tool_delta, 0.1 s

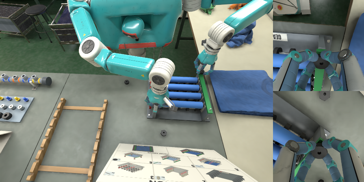R 71 541 290, 0 100 -1, -97 0 23, 20, tips 0 -15 122, 18 0 123, 0 19 123, -17 0 122. L 319 541 492, -2 100 -1, 71 2 71, 16, tips 0 14 121, 10 0 119, 0 -15 122, -24 0 124. Base. Camera 1417, -3 83 56, 100 3 0

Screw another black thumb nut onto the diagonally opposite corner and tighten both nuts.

R500502499500499495487t500499500i501500500m500501500r499500500 L493500497500499502495t500501500i501500500m500499500r499500500 B500500500
